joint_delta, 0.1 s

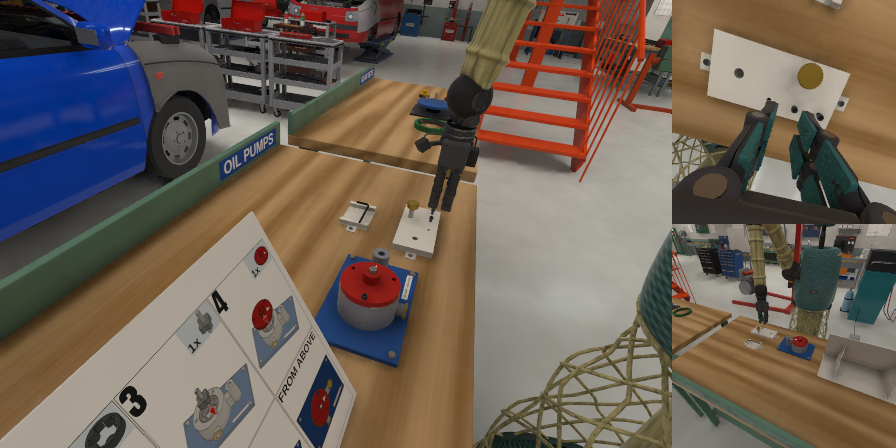R joints 150 15 -11 140 -39 -10 32, 464 -336 90, 0 1 -100, -18 -98 -1, 26. Torso joints 674. Base. Camera 633 422 477, 8 -83 -55, -99 -14 8

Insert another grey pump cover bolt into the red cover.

R469489480499492537496500 B500500500
